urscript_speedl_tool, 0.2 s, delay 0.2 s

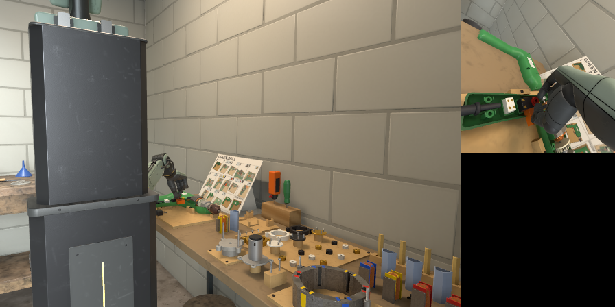R -254 365 1593, 25 95 17, 18 -22 96, 3, tips 20 41 129, 24 72 131, 8 54 76, -13 51 67. Base. Camera 431, 0 9 100, 100 -1 0

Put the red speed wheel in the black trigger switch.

speedl(in_tool([0.002, 0.000, 0.005, 0.42, 0.02, -0.09]), a=5)
rq_move(255)
set_thumb([0.000, 0.000, 0.000])
set_index([0.000, 0.000, 0.000])
set_middle([0.000, 0.000, 0.000])
set_ring([0.000, 0.000, 0.000])
set_base([0.000, 0.000, 0.00])
